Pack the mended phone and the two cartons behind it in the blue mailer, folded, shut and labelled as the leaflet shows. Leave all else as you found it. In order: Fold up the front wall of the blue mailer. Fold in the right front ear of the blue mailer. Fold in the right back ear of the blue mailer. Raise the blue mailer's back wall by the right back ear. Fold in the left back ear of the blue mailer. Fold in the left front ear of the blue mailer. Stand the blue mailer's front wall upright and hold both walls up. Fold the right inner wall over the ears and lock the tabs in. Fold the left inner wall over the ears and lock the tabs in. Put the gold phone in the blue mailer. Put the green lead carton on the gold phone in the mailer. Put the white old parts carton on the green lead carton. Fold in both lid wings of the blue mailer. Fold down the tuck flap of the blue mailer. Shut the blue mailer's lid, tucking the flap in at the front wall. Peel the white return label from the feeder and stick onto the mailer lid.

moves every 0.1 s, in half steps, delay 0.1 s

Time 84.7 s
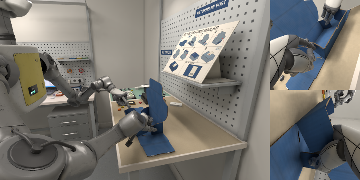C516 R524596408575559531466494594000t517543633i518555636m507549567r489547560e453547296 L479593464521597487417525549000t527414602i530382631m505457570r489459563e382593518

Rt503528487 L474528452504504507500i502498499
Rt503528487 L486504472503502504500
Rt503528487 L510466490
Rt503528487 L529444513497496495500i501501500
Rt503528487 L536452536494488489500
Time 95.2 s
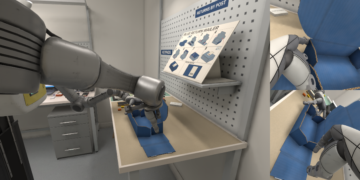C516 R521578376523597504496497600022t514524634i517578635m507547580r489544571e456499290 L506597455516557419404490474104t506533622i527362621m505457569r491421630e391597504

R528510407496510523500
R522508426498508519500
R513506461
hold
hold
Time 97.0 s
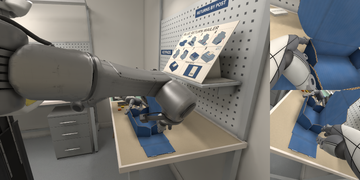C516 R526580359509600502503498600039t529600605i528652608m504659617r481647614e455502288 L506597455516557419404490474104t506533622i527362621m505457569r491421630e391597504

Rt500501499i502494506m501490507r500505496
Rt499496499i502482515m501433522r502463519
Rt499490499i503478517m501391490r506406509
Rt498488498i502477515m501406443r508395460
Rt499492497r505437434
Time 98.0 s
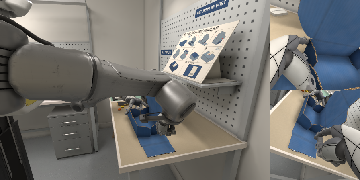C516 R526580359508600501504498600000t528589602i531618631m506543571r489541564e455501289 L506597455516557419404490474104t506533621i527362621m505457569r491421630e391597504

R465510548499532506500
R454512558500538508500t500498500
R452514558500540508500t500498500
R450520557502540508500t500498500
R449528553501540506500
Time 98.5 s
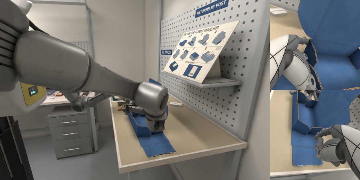C516 R513584374501600499539501592000t528587601i531618631m505543570r489541564e455494290 L506597455516557419404490474104t506533622i527362621m505457569r491421630e391597504

R446544545501538504500t500498501
R452550544502534502500
R479536559504522499500
R496516574502510500500
R487504580
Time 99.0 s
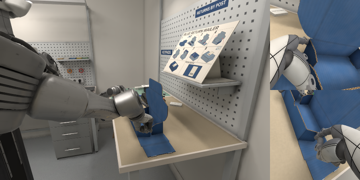C516 R506592387499600499557501582000t527586601i531618631m505543570r489541564e459508292 L506597455516557419404490474104t506533622i527362621m505457569r491421630e391597504

R465502572
R447500551i501501500
R449494530502500498500
R480470512502498491500e497492496
R515448503504494487500
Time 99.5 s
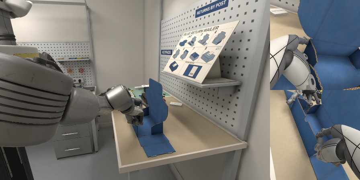C516 R497589399502600500557499582000t527586601i531619631m505543570r489541564e462513296 L506597455516557419404490474104t506533621i527362621m505457569r491421630e391596504

R538436499505494483500
R547436501504494481500
R554436506504496481500
R559438509504498481500
R559440509504498479500
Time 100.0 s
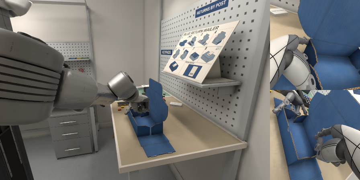C516 R510573400518598504552487584000t527586601i531619631m505543570r489541564e461506295 L506597455516557419404490474104t506533621i527362621m505457569r491421630e391596504

R561442508504500481500
R559454509503500485500
R557468511502500489500
R553482512e514488522
R551494510502500498500e518490529
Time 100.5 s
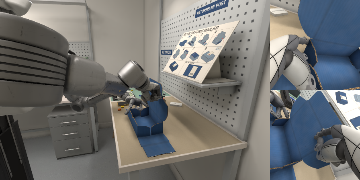C516 R525562403529595506550479584000t527586601i532619631m505543570r489541564e463502299 L506597455516557419404490474104t506533621i527362621m505457569r491421630e391596504

R551500512
R553502512i499500500
R551510510
R536510505i498502499 Lr495492502
R490506492 Lt500495504r495490502
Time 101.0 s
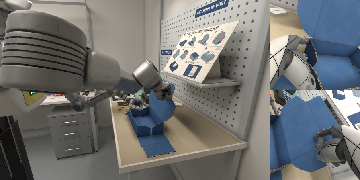C516 R537563405529595507549479584000t527586601i532617632m505543570r489541564e468502305 L506597455516557419404490474104t506533621i527360620m505457569r491422630e391596504

R445500478 L494526491t501494504r495487502
R420498467 Lt501493504r495485502
R422504458498498502500 Lt500497502r494485502
R444516436495490507500 Lt500499501
R467528415494482511500i501499500
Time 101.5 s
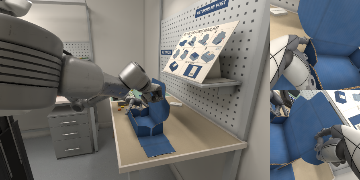C516 R521564396529596506547480586000t527586601i530619631m505543570r489541564e459502293 L506597455516556419404490474103t507528625i527361620m505457569r491420630e391596504

R485536401491478514500e458432465 Lt500505497r495494503
R497536401491478514500e471416489
R505532413492478512500e485418507 Lr495492502
R511528422492480510500e494448511 Lt500503498r495488502
R516528427492478510500e498494500 Lr494485502
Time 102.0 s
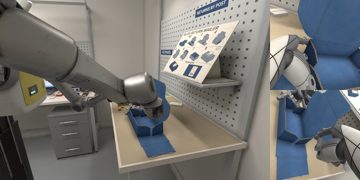C516 R520573373519598504531490594000t527586601i531618631m505543570r489541564e452485289 L506597455516557419404490474104t506532623i527362621m505457569r491422630e391597504

R523534428490472512500 Lt500502498
R530536427492466512500
R533536432492466512500
R528530444494470509500
R514516469
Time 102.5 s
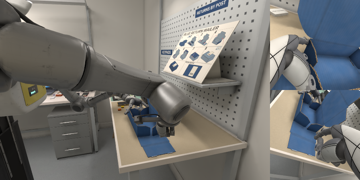C516 R527582354509600502504498600000t527586601i531618631m505543570r489541564e455498289 L506597455517557419404490473104t506536619i527362621m505457569r491421630e391597504

hold
R500500500
hold
R504508499 L495528493
R506532491500498500500 L495532493
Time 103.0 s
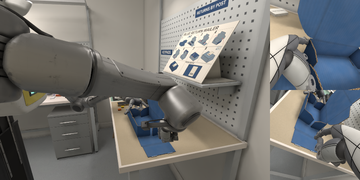C516 R527582353509600501504498600000t527586601i531618631m505543570r489541564e455499289 L506597455516557419404490473104t506536619i527362621m505457569r491421630e391597504

R507556486e512530510 L496536493
R506568489e513532512
R505564493
R503562495
R502556498
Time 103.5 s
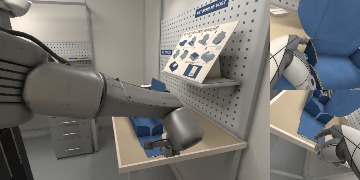C516 R528598350508600502503498600000t527586601i531618631m505543570r489541564e458507291 L506597455517557419404491473104t506536619i527362621m505457569r492422629e391596504

R500542502
R499526506
R496512519
R493506528i500499501
R496506521i500498501
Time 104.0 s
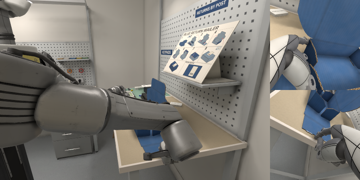C516 R528603353509600503503497600000t527586601i531617631m505543570r489541564e459511293 L506597455517557419404491473104t506536619i527362621m505457569r492422629e391596504

R500508510500500502500
R501514504507500503500
R500516502513500504500i501504499e503522504
R500516500517500505500i501505499e500528502
R500512502519500504500i502506498e495536497
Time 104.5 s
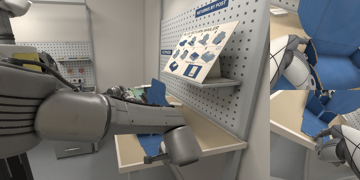C516 R528605354506599515503485599000t527586601i530613633m505543570r489541564e459516292 L506597455517557419404491473104t506536619i527362621m505457569r492422629e391596504

R500510502520500506500i502508498
R501506504522500506500i502509497
R500500508524500506500i502509497e489554498 L495534493
R498494511524500506500i502511496e485554497
R495480517515500505500i502513495e487532494
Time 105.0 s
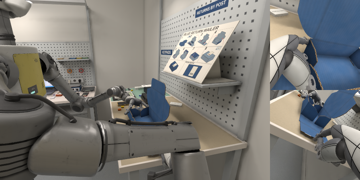C516 R528605354502595532505468595000t527586601i531613633m505543570r489541564e456528291 L506597455517557420404491473104t506536619i527362621m505457569r492422629e391597504

R494470530506498501500e495512495
R493478548500494498500i502514494e500508502
R494500560495490497500i502515494
R498520560493486493500i501508496
R496528554493486493500
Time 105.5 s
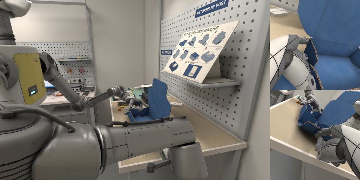C516 R526603365501594533498467594000t527586601i532626628m505543570r489541564e457531293 L506597455517557419404490474104t506536619i527361620m505457569r492422629e391597504

R496528544489488494500
R499516535491490494500
R502502528501492496500i500501499
R498492523510494500500i500499500
R500482520511496502500i500499500 Lt500495504r496493503
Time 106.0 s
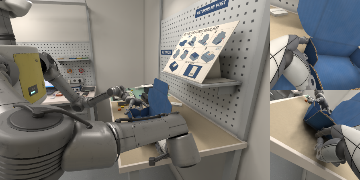C516 R526607373502595532489468594000t527586601i532626628m505543570r489541564e460534298 L506597455516557419404490474104t506536619i527359619m505457569r492422629e391597504

R500474520506494501500i500498501 Lt501494505r495492503
R498470523i500497501e509482506 Lt501493505r495490502
R497466525498496498500i500496501 Lt501494504r495488502
R494458530493498497500i499496501 Lr495486502
R494452530491500498500i500498501 Lt500496502r495485502
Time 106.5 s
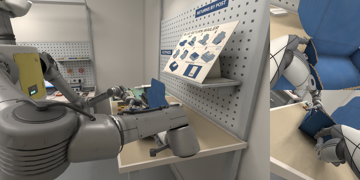C516 R525599379501595532485468594000t527586601i531618631m505543570r489541564e462529299 L506597455516557419404490474104t506530624i528362621m505457569r493421629e391597504

R497444517491500498500
R500448502i500501500
R504466497498500500500i500501500 Lt500501499r495495503
Ri500502500 Lt500499500r495494503
Ri500503499 Lt500498501
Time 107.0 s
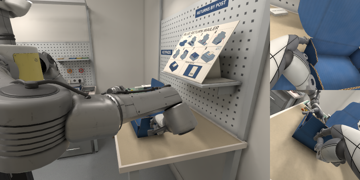C516 R525589380502596528485472595000t527586601i531616632m505543570r489541564e462523297 L506597455517557419404491474104t506534621i528362621m505457569r493422629e391597504

R500500502i500504499 Lt500497502r495491503
Lr495488502
Ri500504498 Lr495486502
R500500502
hold
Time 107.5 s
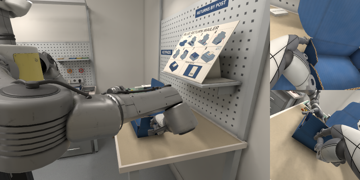C516 R525589380502596528485472595000t527586601i531618631m505543570r489541564e462523297 L506597455517557419404491473104t506534621i528362621m505457569r493422629e391597504

Ri500503499
Ri500503499
hold
R500500502i500500501
Rt499496506i499499501
Rt495480520i495498501m501501501
Rt489449533i493497502m501502506r500501503
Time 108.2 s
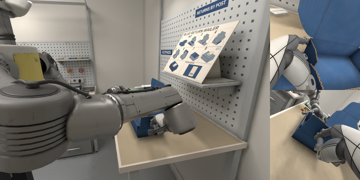C516 R525589380502596529485472595000t527584604i530617632m505543570r489541564e462523297 L506597455517557419404491473104t506534621i528362621m505457569r493421628e391597504

Rt485423527i491496502r500501505
Rt487431512m501503508r500502506
R500500502t493455499r500502505
Rt497478496i497500500m500502504
Ri496501500
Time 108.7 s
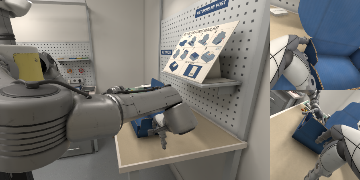C516 R525589380502596529485472595067t510496635i521611635m507546579r489543571e462523298 L506597455517557419404491473104t506534621i528362621m505457569r493421628e391597504

Ri496501499
Rt500501500i496497500 Lr495495503
R502498508506494499500t501505501i499495500 L497528496t500495503r495494503
R501494516512488498500t501507501i500495500 L500526498t501493504r495493503
R501496516514490499500t501509500i500496498 L500526498t501492505r495490503
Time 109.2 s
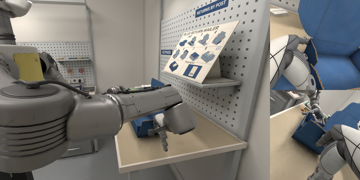C516 R525588382502595531482470594064t509494634i516600637m507547580r489543571e462525299 L507597455517557419404490474104t506533621i528363622m505457569r493423629e391597504

R500500512515494501500t501510500i500500498e504518511 L498526498t501492505r495486502
R500504508513498502500t501510500i500500498 Lt501491506r495485502
R500502510513500502500t501510500i500498499
R500502508515500503500t501510500i500494499 Lt500502499r495492503
R498504509515498503500t502510500i500492500 Lr495491503
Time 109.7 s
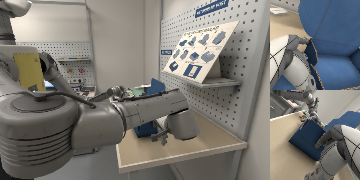C516 R525588385500591543479459588045t512509634i516594636m507547580r489543571e462529300 L506597455516556419404490474103t507528625i528362621m505457569r493421629e391596504

R498502513515498503500t501509500i500491500 Lr495489502
R497500517513498504500t500502500i500495500 Lr495485502
R497500517513498504500t500501500i500495500e498534513 Lt500502498
R497498517513500504500e496536509
R497500515513500504500t500502500e494536509
